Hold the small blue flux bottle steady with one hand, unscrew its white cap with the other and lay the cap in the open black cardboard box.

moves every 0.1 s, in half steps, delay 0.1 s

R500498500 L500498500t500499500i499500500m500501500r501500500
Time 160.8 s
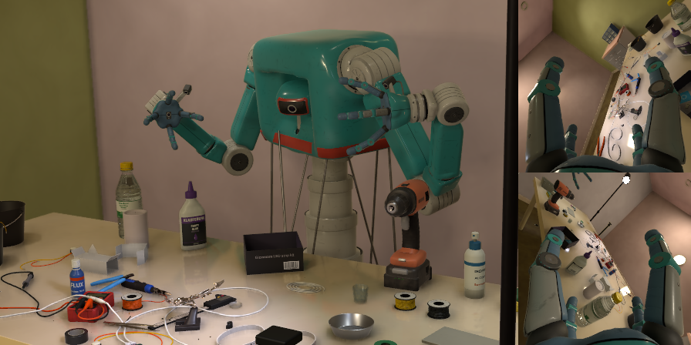C512 R439582808528507404404501472126t500427623i572500623m500572623r428500623e476622883 L544566683401508492494515599126t500573623i573500623m500427623r427500623e597618732

L502498484499498494500t500491500i491500500m500509500r509500500
L504500456498498483500t500488500i488500500m500512500r512500500
L496502429497496469500t500489500i489500500m500511500r511500500
L477502413497494458500t500492500i489500500m500511500r511500500
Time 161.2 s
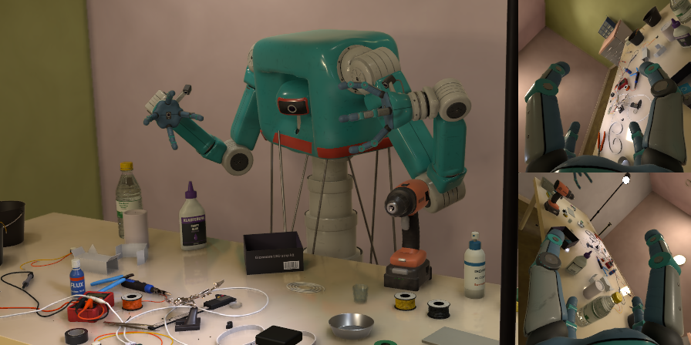C512 R439582808528507404404501472126t500427623i572500623m500572623r428500623e476622883 L543567674402520491494517598110t500562623i562500623m500438623r438500623e602612723

L457504420496492454500t500494500i489500500m500511500r511500500
L441508437495494452500t500495500i489500500m500511500r511500500
L429512459497494452500t500495500i489500500m500511500r511500500
L426516475497494452500t500494500i489500500m500511500r511500500
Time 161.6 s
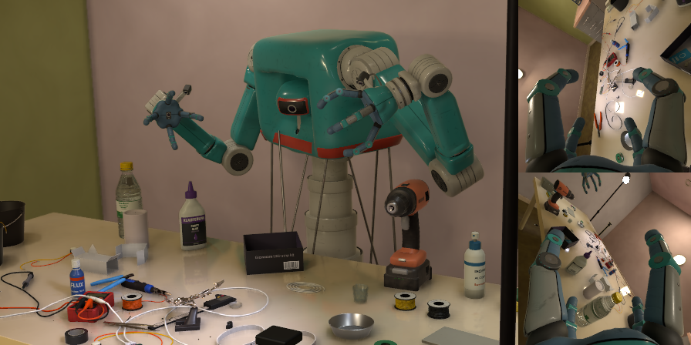C512 R439583808528507404404501472126t500427623i572500623m500572623r428500623e476622883 L532570660416552486497521598091t500555624i550500623m500450623r450500623e605597704

L431518486497496452500t500492500i489500500m500511500r511500500e484428429
L435520495497496452500t500492500i489500500m500511500r511500500e475424431
L437518504497496452500t500491500i495500500m500505500r505500500e468416433
L442514511499498452500t500492500i495500500m500505500r505500500
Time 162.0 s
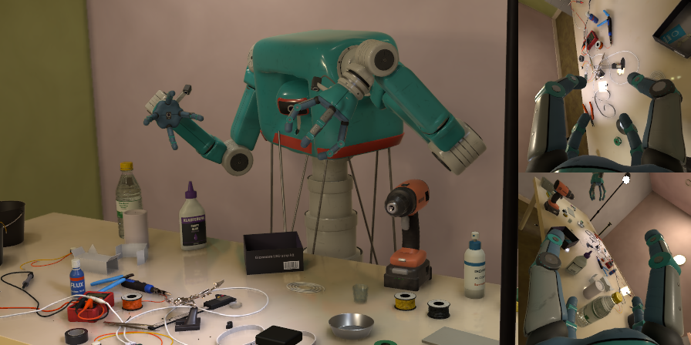C512 R439583808528507404404501472126t500427623i572500623m500572623r428500623e476622883 L518575659441578483502523597070t500545624i538500624m500462624r462500624e600580689

L437506516499500459500t500490500
L423496521499500467500t500492499i485500497m500515497r515500497
L415490522498502473500t500497500i499500500m500501500r501500500e416412454
L409484520497504485500t500498500i501500500m500499500r499500500e412438465
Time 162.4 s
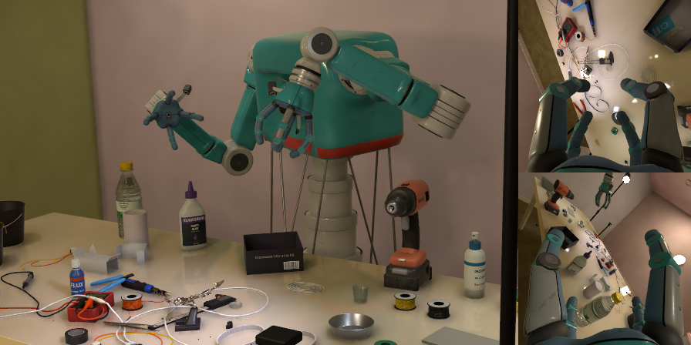C512 R439582808528507404404501472126t500427623i572500623m500572623r428500623e476622883 L502576662464591482509523597052t500536623i530500622m500470622r470500622e586559677

R502498500 L403480521499506496500e399470475
L395478521500506500500e387494482
L382472524498508500500e366506492
L373470526498508500500e362492501
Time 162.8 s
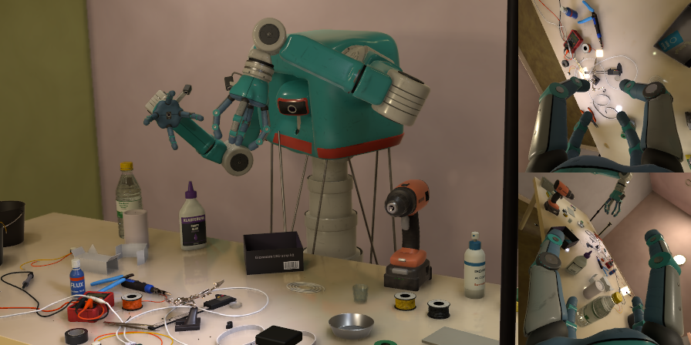C512 R439582808528507404404501472126t500427623i572500623m500572623r428500623e476622883 L479572666466592482513524596056t500535623i535500623m500465623r465500623e561555673

L371468528498508500500e370476511
L373468524496508501500
L373468524496508501500
L373470526498508502500
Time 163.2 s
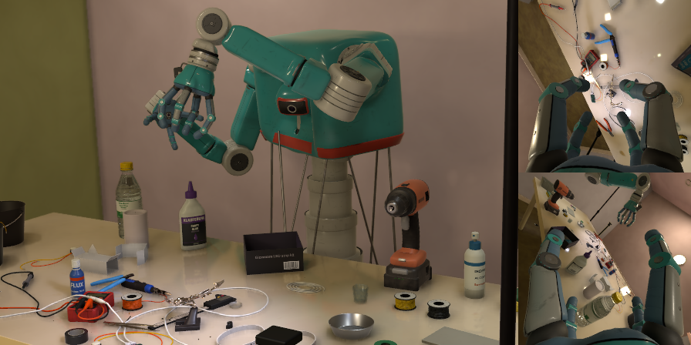C512 R439583808528507404404501472126t500427623i572500623m500572623r428500623e476622883 L451566672466592482519526595056t500535623i535500623m500465623r465500623e533550678

L373470526498508500500
L386472523496506499500
L410476518498504502500
L444484512498504502500
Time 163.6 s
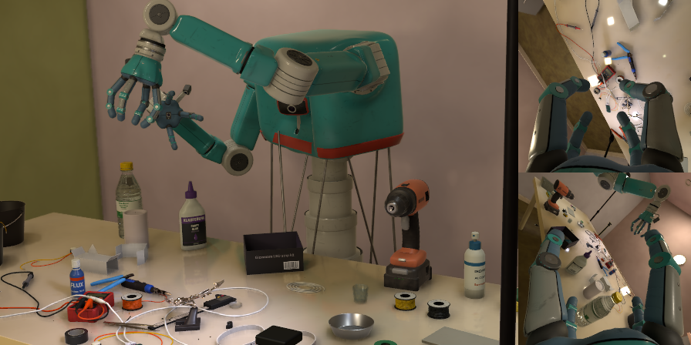C512 R439583808528507404404501472126t500427623i572500623m500572623r428500623e476622883 L429561676467592482523527593056t500535623i535500623m500465623r465500623e515543688

L476492505
hold
hold
hold
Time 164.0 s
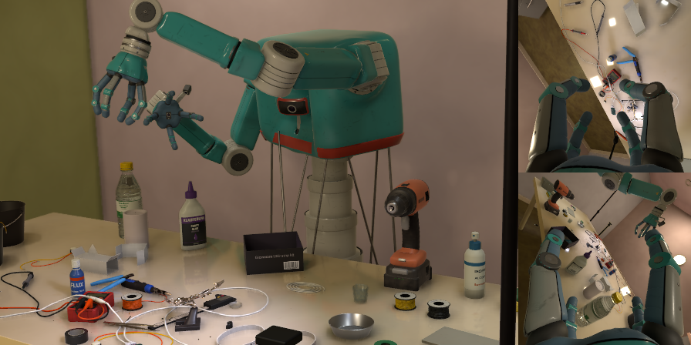C512 R439583808528507404404501472126t500427623i572500623m500572623r428500623e476622883 L424560677466592481525528593056t500535623i535500623m500465623r465500623e508540693

hold
L502496500
L502494500
hold
hold
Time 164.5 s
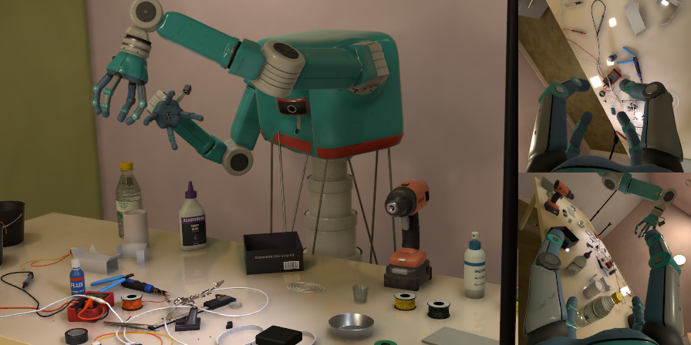C512 R439583808528507404404501472126t500427623i572500623m500572623r428500623e476622883 L424560677466592481524528593056t500535623i535500623m500465623r465500623e508540693

hold
R502500500 L502500500
R502508500e494508519 L502510500e503508495
R502522500e489518530 L502522500e506516493
R500532502e488530532 L500532500e504526491
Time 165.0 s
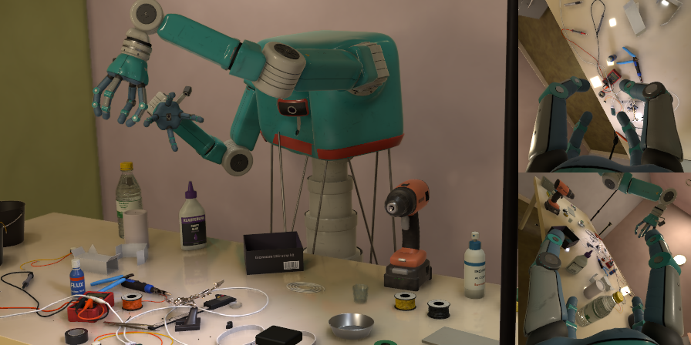C512 R439584808528507404404501472126t500427623i572500623m500572623r428500623e476623885 L424562677466592481524528593056t500535623i535500623m500465623r465500623e508540693

R502540500e489536528 L500540502e505532489
R502550500e494540527 L502550500502500500500e505540487
R502552500e497540524 L502552500e505544487
R502544500500500498500e496538519 L502546500e503542488
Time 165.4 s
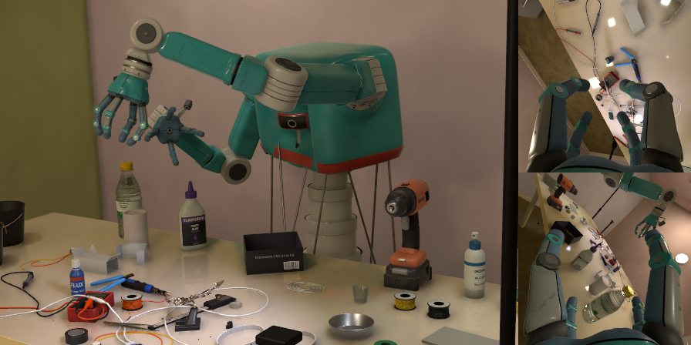C512 R439596808528507404404501472126t500427623i572500623m500572623r428500623e474632893 L424574677466592482524527593056t500535623i535500623m500465623r465500623e510550690

R502540500e494536515 L500538500e500538492
R502536500e493536513 L502534500e500536492
R502538502e493538513 L502538500e500536490
R502538500e493538513 L502540502e500540490
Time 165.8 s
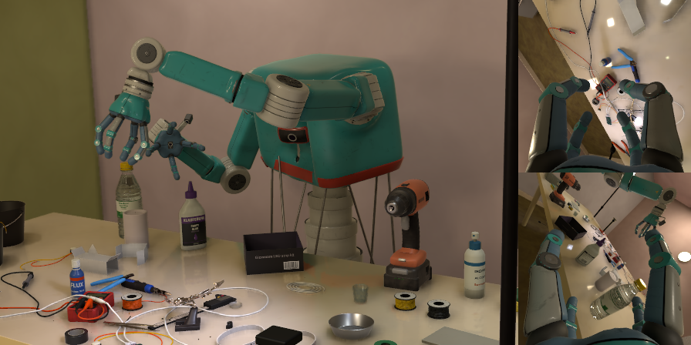C512 R439605808528507404404502472126t500427623i572500623m500572623r428500623e472640896 L424583677466592482524527593056t500535623i535500623m500465623r465500623e510558687

R502538500e493538513 L502538500e498540491
R502538500e493538513 L502536500e498538491
R502538500e493538513 L502538500e498540491
R500538500e491538512 L502538500e498540491
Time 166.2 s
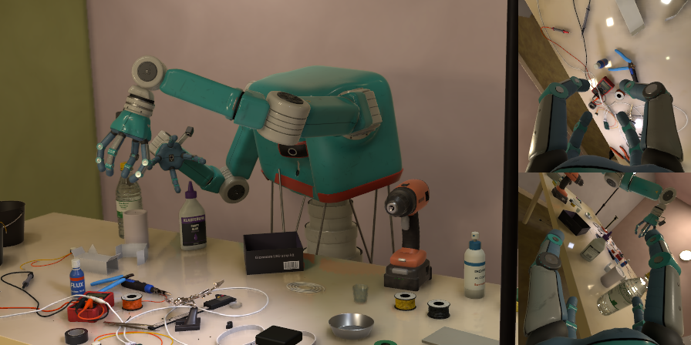C512 R439614808528507404404502472126t500427623i572500623m500572623r428500623e471649898 L424592677466592482524527593056t500535623i535500623m500465623r465500623e510567685

R500536500e491538512 L502536500e498538489
R502536502e491538512 L502536502e498538491
R502538502e493538515 L502536500e498540489
R502540500e492536517 L502538500e498542489
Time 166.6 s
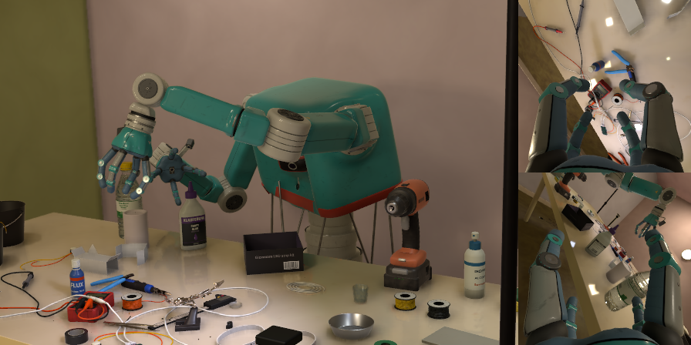C512 R439622808528507404404502473126t500427623i572500623m500572623r428500623e469655900 L424600677466592482524527593056t500535623i535500623m500465623r465500623e510573684

R502538500e490534516 L502536500e500538490
R502528500e486532517 L504526501e500534490
R504518501500500502500e482524516 L504514501e498526491
Re484510515
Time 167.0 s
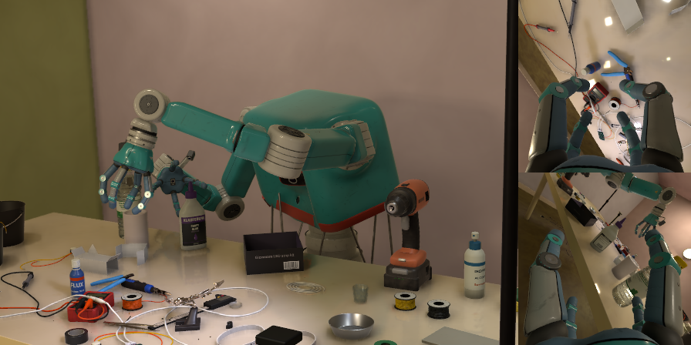C512 R439630808527507404404501473126t500427623i572500623m500572623r428500623e466663905 L424607677466592482524527593056t500535623i535500623m500465623r465500623e510583681

L502494502
hold
hold
hold
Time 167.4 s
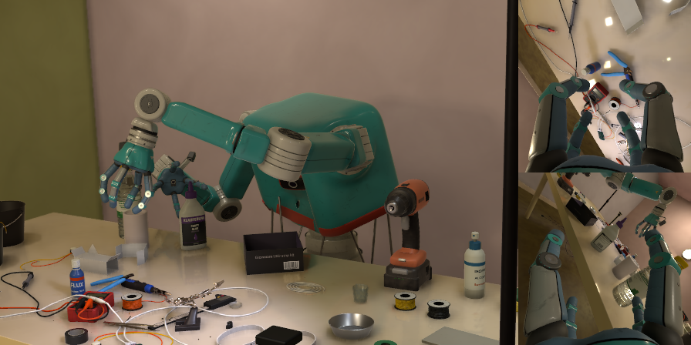C512 R439630808527507404404501473126t500427623i572500623m500572623r428500623e465663906 L424607677466592482524527593056t500535623i535500623m500465623r465500623e510583681

L502500500
Le509488498
Le511472498
Le515462499
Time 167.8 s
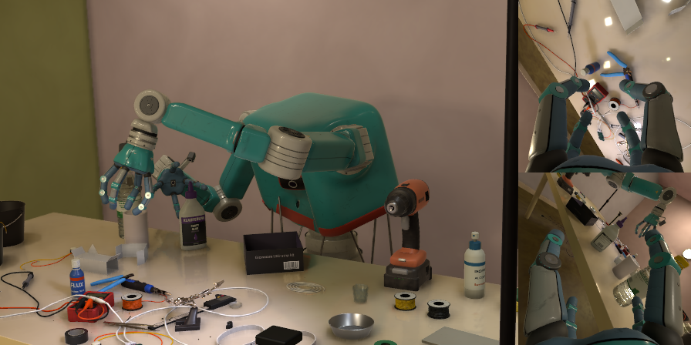C512 R439630808527507404404501473126t500427623i572500623m500572623r428500623e465663906 L424607677466592482524527593056t500535623i535500623m500465623r465500623e510582681

Le514456501
Re500498502 Le514456503
L502498502e511458507
Le506466508
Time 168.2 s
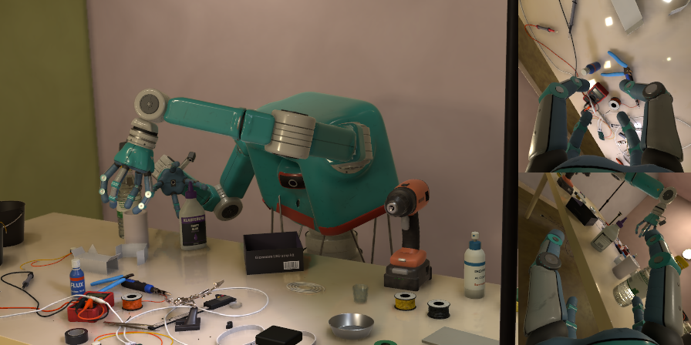C512 R439630808527507404404501473126t500427623i572500623m500572623r428500623e465663906 L424607677466592482524527593056t500535623i535500623m500465623r465500623e513573681

Le508460510
Le508460512
Le505462513
Le503464515
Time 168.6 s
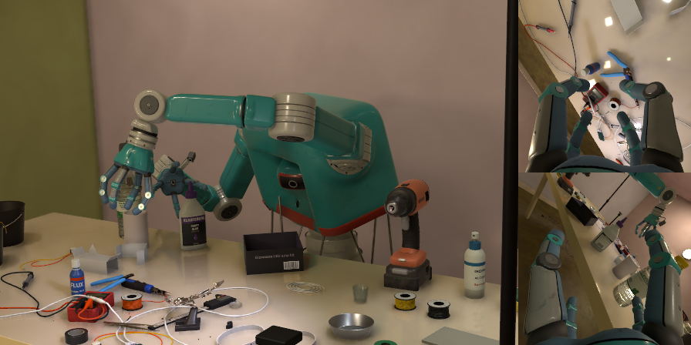C512 R439630808527507404404501473126t500427623i572500623m500572623r428500623e465663906 L424607677466592482524527593056t500535623i535500623m500465623r465500623e515563684

Le502464517
Le502464519
Le501464521
L502496500e499464522
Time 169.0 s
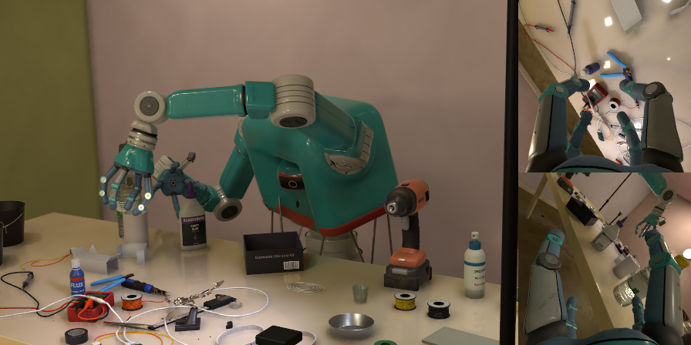C512 R439630808527507404404501473126t500427623i572500623m500572623r428500623e465663906 L424607677466592482524527593056t500535623i535500623m500465623r465500623e515557687

Le499466524
Le499474520
hold
hold
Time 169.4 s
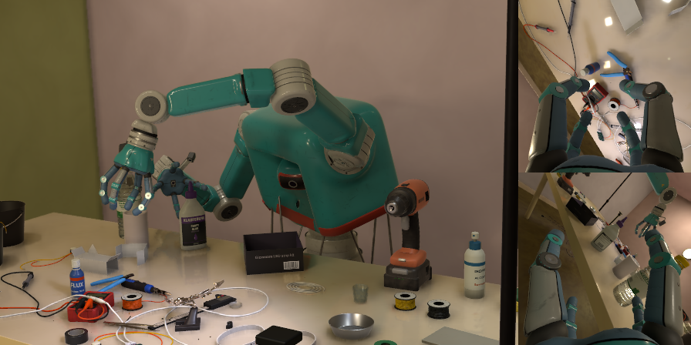C512 R439630808527507404404501473126t500427623i572500623m500572623r428500623e465663906 L424607677465592482524528593056t500535623i535500623m500465623r465500623e515550692

hold
L489508493
L475518486498500502500
L456530478497498503500
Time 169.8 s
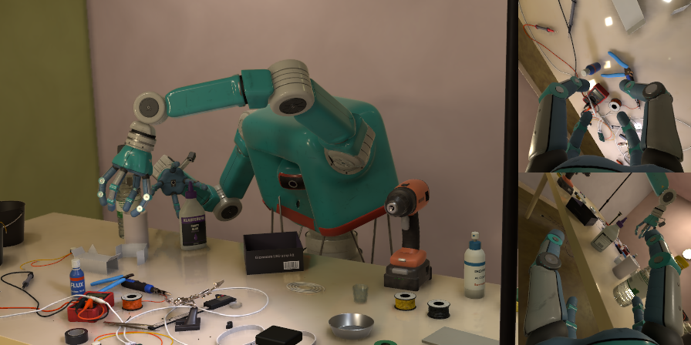C512 R439630808527507404404501473126t500427623i572500623m500572623r428500623e465663906 L421609675465592481524528593056t500535623i535500623m500465623r465500623e512551692

L443538471497498505500
L436544465497500505500
L438544465497500505500
L452532475497500503500
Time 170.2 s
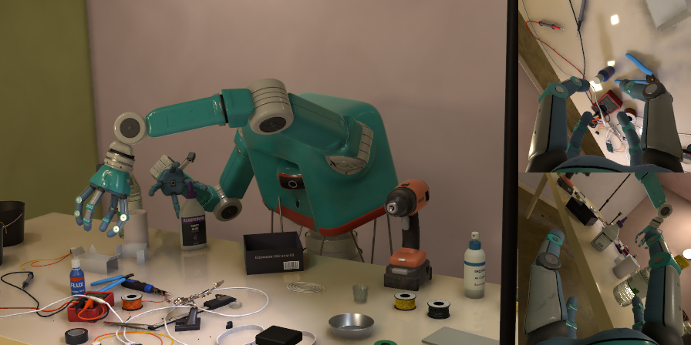C512 R439630808527507404404501473126t500427623i572500623m500572623r428500623e465663906 L408619668462590479523531592056t500535623i535500623m500465623r465500623e499563696

L467520482
L484508490
hold
hold
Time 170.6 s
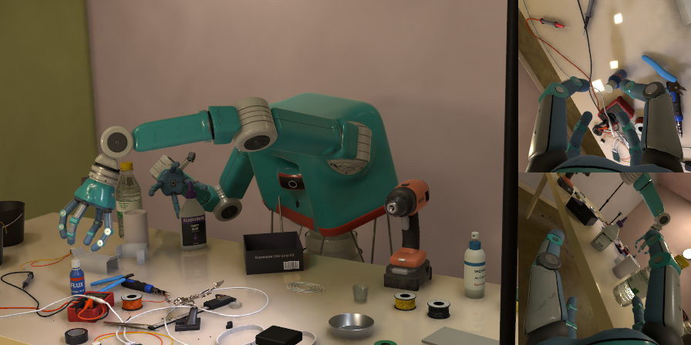C512 R439630808527507404404501473126t500427623i572500623m500572623r428500623e465663906 L404622666462590479523531592056t500535623i535500623m500465623r465500623e494570698

hold
L498512498t500495500i496500500m500504500r504500500
L495528495t500494500i495500500m500505500r505500500
L493542494i495500500m500505500r505500500
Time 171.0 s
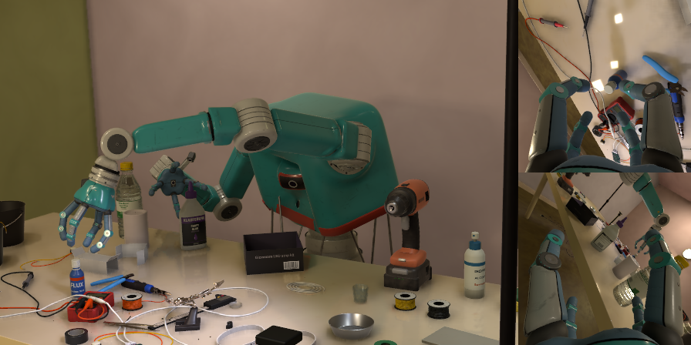C512 R439630808527507404404501473126t500427623i572500623m500572623r428500623e465663906 L404624666462590479523531592053t500533623i534500623m500466623r466500623e494570698

L492542492t500494500i495500500m500505500r505500500
L493534494t500494500i495500500m500505500r505500500
L496522499t500494500i495500500m500505500r505500500
L500508500t500494500i495500500m500505500r505500500
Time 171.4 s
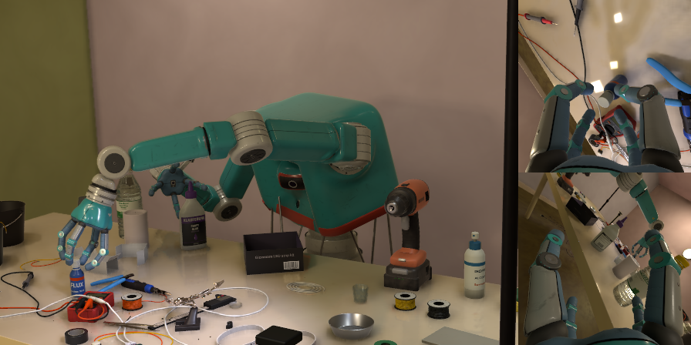C512 R439630808527507404404501473126t500427623i572500623m500572623r428500623e465663906 L402633664462590479523531592040t500526623i528500623m500472623r472500623e491577699

Lt500494500i495500500m500505500r505500500
Lt500494500i495500500m500505500r505500500
Lt500494500i495500500m500505500r505500500
Lt500494500i495500500m500505500r505500500
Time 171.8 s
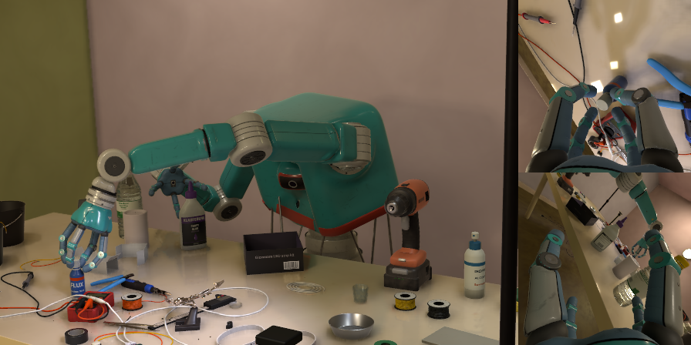C512 R439630808527507404404501473126t500427623i572500623m500572623r428500623e465663906 L402634664462590479523531592027t500518623i522500623m500478623r478500623e490578699

Lt500494500i495500500m500505500r505500500
Lt500494500i495500500m500505500r505500500
Lt500494500i495500500m500505500r505500500
Lt500499500i494500500m500501500r506500500
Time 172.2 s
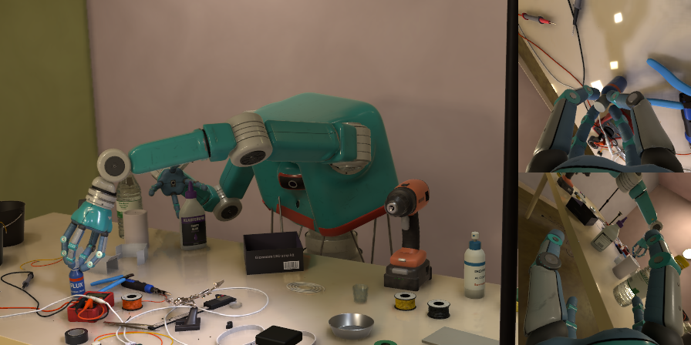C512 R439630808527507404404501473126t500427623i572500623m500572623r428500623e465663906 L402634664462590479523531592017t500512624i517500623m500482624r483500623e490578699

Lt500500499i494500500r506500500
Li498500500r506500500
Lt500493497i492500496m500510496r507500496
Lt500482490i477500485m500525486r522500485
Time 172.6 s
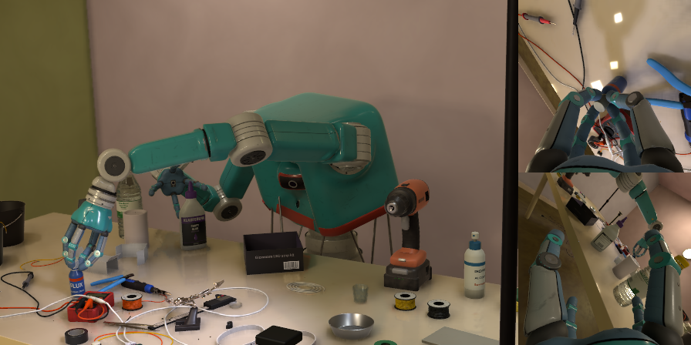C512 R439630808527507404404501473126t500427623i572500623m500572623r428500623e465663906 L402634664462590479523531592016t500511623i515500624m500482624r487500624e490578699

L500498500t500478486i470500478m500531479r528500478
Lm500530480r527500480
Lt500482488i472500480r526500481
Li473500481r525500482
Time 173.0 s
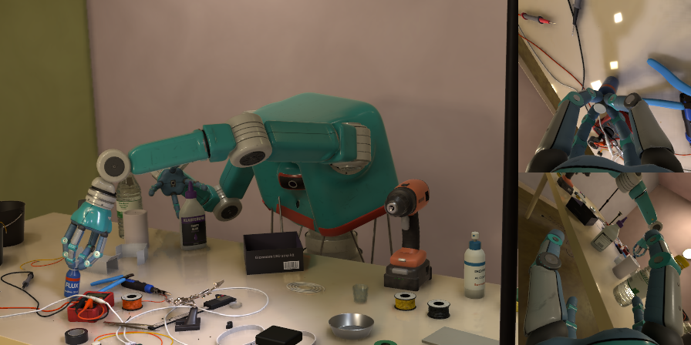C512 R439630808527507404404501473126t500427623i572500623m500572623r428500623e465663906 L402634664462590479523531592010t500508622i512500622m500484623r490500622e490578699

hold
hold
hold
hold
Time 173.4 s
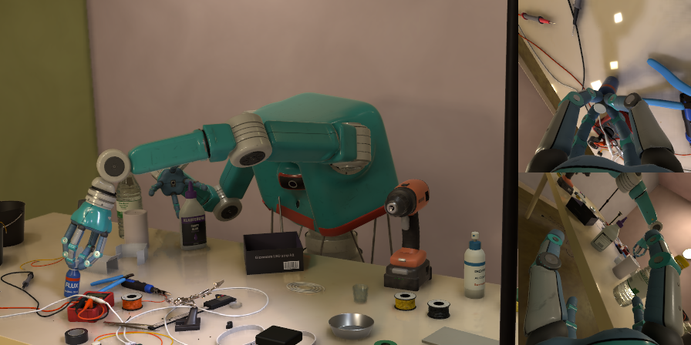C512 R439630808527507404404501473126t500427623i572500623m500572623r428500623e465663906 L402634664462590479523531592011t500508622i512500622m500484623r490500622e490578699

L502494500
hold
hold
hold
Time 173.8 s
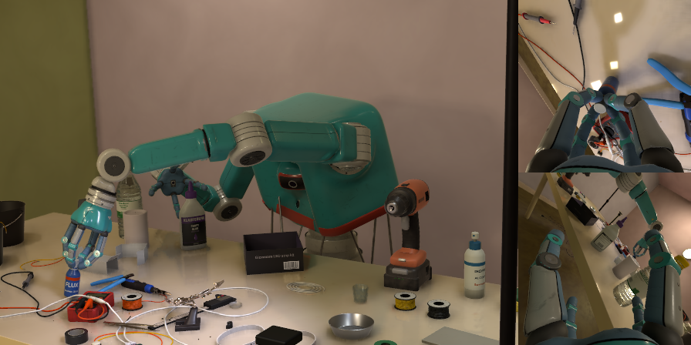C512 R439630808527507404404501473126t500427623i572500623m500572623r428500623e465663906 L402634664462590479523531592011t500508622i512500622m500484623r490500622e490578699

Rt500508500i492500500m500492500r508500500 L500480500
Rt500512500i488500500m500488500r512500500 L500462500
Rt500511500i489500500m500489500r511500500 L502444502i473499482m500530480r525499483
Rt500509499i490500499m500490499r510500499 L503432505498502500500t500481487i471499480m500532478r526499481
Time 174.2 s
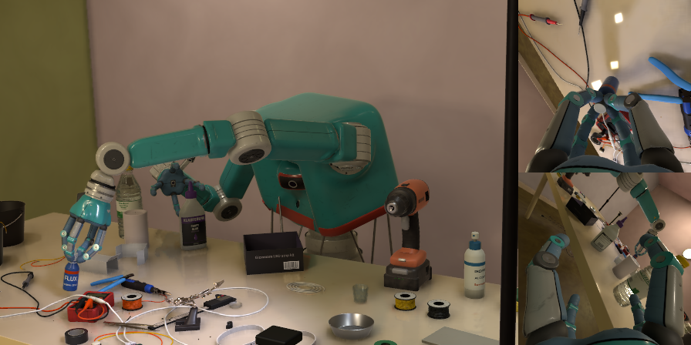C512 R439630808527507404404501473110t500438624i562500624m500562624r438500624e465663906 L401627664462590479523531592011t500508622i512500622m500484623r489500622e490576700

Rt500506500i490500500m500490500r510500500 L506416512498508498500t500478484i468499476m500535473r529499477
R502496500498500500500t500505500i489500500m500489500r511500500 L511404523499518496500t500476482i466499472m500537470r532499473
R504492501494498492500t500505500i488500500m500488500r512500500 L522400546498532491500t500475480i465499470m500538467r533499471
R508490502487498485500t500506500i489500500m500489500r511500500 L533404571497542487500t500476481i465499471r533499472e533426501
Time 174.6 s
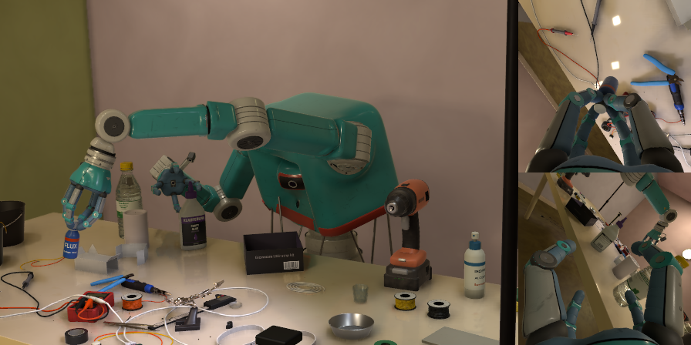C512 R439630808528505404404503472092t500445623i550500623m500550623r450500623e465663906 L404609669463591483536531588010t500507622i512500622m500483623r490500622e492566702

R512486501479498475500t500508500i490500500m500490500r510500500 L542424596497550487500i465499471m500539468r533499472e547422492
R515484499473496465500t500508500i495500500m500495500r505500500 L547448609497552487500t500480484i467498472m500541467r530498475e554434488
R517482498472494463500t500509500i496500500m500496500r504500500 L551466616498554489500i468498472m500541466r530498475e552446487
R516480500470492460500t500508500 L552474623500556492500t500481485i468498473r529498476
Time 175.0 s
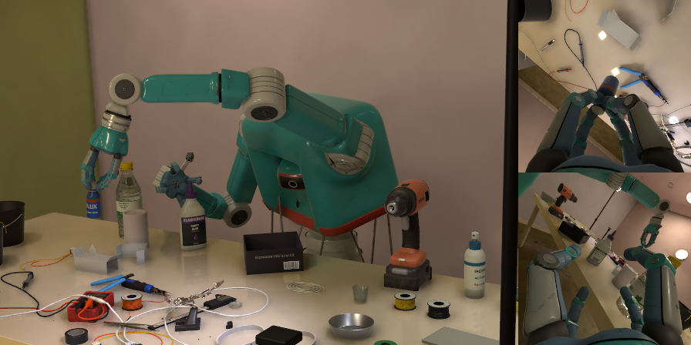C512 R442627808529484406407517468075t500453623i542500623m500542623r458500623e472667902 L412597689466594493565529570009t500504620i510500621m500481624r492500621e500554700

R518480500470490462500i487500498m500487498r513500498 L552476623500554492500i468497473m500542465r529497476
R517480498470486462500i499500500m500499500r501500500 L552478621499554494500i468497473r529497476
R517480498471484465500 L550480622501554494500i468497473r529497476
R517480498471484465500 L552478621503556497500i468496473r529496476e513480505
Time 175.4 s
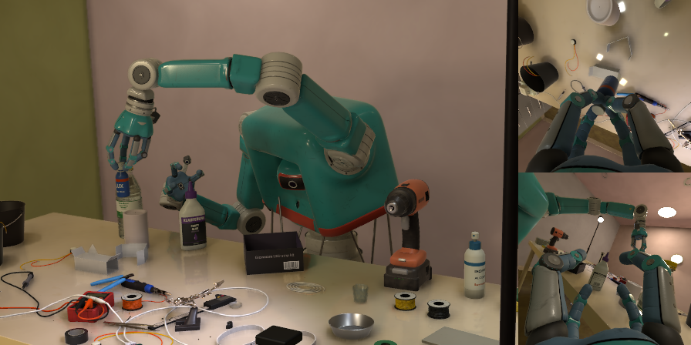C512 R445622808528452417419535453064t500460623i537500623m500537623r463500623e485674891 L424592719472596507591525533009t500504620i510500621m500481624r492500621e510545699

R517480498469482466500m500503500 L552478621502554498500i468496473m500542464r529496476e510480509
R517478498468478468500 L552478621504554501500i468496473r529496477e506484510
R517478498470476469500 L550480620506556501500t500482486i468496473r529496477e499488512
R515478497470476469500 L550478620505556503500i468496473m500542463r529495476
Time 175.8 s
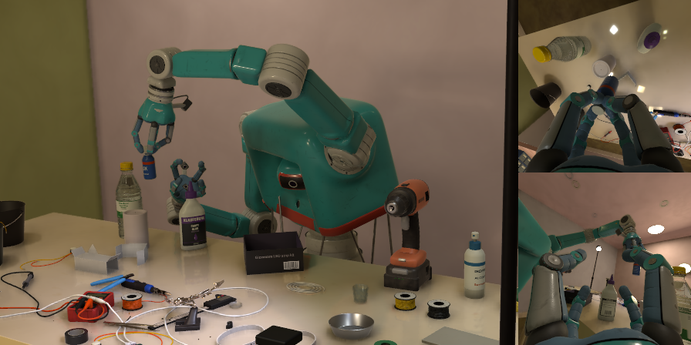C512 R448618808525431432435540436067t500460623i539500623m500540623r461500623e491675884 L433589742476595518597524500009t500504620i510500621m500481624r492500621e512542700

R517478496467476472500 L552478623505554507500i468495473r529495476
R515478495467474474500 L550480620506554508500i468495473r529495476
R515478495469472474500 L550480620506554508500i468495473r529495476e482494527
R515476495468470476500 L550478622508552510500t500483487i468495473m500542462r529495476e469504528
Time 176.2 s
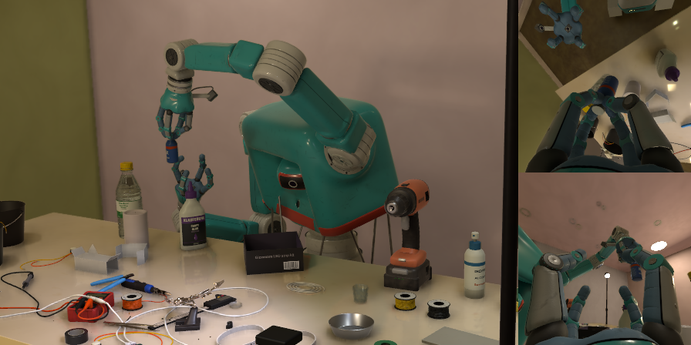C512 R451613807517411459460532414067t500460623i540500623m500540623r460500623e499676870 L446585772483593532585530458009t500504620i510500621m500481624r492500621e508540706

R515472497466470480500 L552478623508548510500i468495473r529495477e460512530
R513470495469472483500e507494461 L549480616508542510500i468495473m500543462r529494477e455514535
R513466495478482489500e494498482 L542484596505528507500i468494473r529494476
R512462494489490495500e492498492 L532486573503514503500i469494473m500543461r529494476
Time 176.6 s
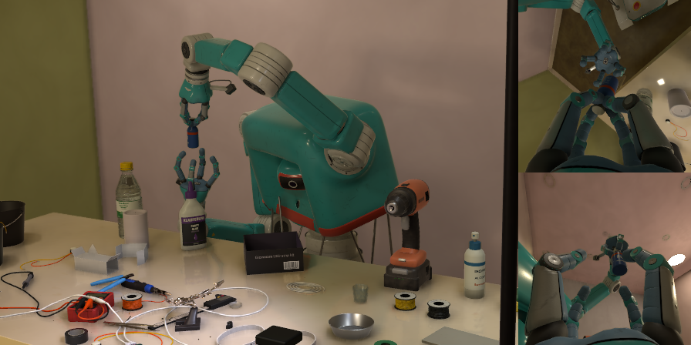C512 R454606807511402482480515403067t500460623i540500623m500540623r460500623e501675862 L456581796488590541567538436010t500504620i510500621m500481624r492500621e500542713

R509474498e495500495 L517490541t500483488i469494473r529494477
L505494513i469494473r529494477
L500498500t500484488i469494474r529493477
R502496500500500500500 Li469494474r529493477
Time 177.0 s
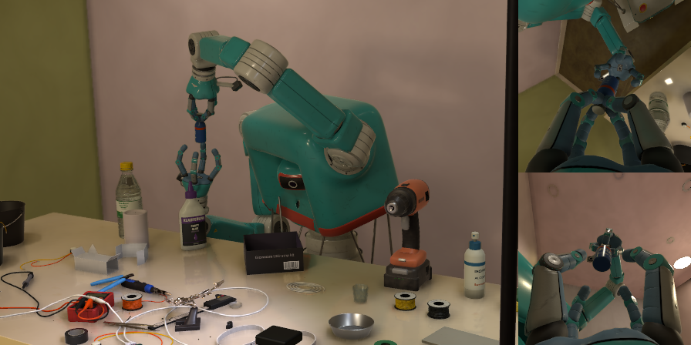C512 R455604807511402484482514403067t500460623i540500623m500540623r460500623e500675862 L458580801488590542565539435010t500504621i510500621m500481624r492500621e499540717

Li469493474m500543460r529493477
Li469493474r528493477
Lt500484488i469493474r528493477
R502496500 L500498498i469493474r528493477
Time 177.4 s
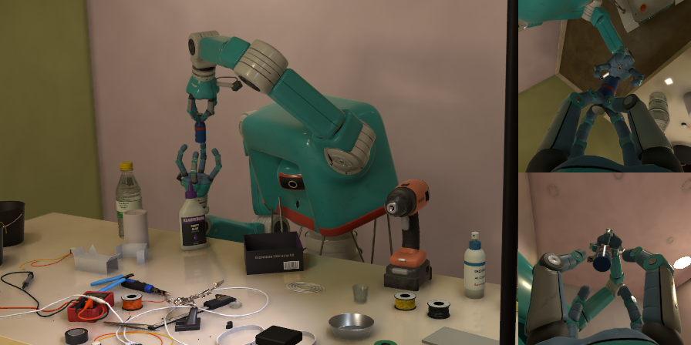C512 R455603807511402484482514403067t500460623i540500623m500540623r460500623e500675862 L458580801488590542565539435010t500504621i510500621m500481624r492500621e500540716

Li469493474m500543459r528492477
L502498500t500484489i469493474r528492477
Lt500485489i469492474r528492477
Li469492474r528492477
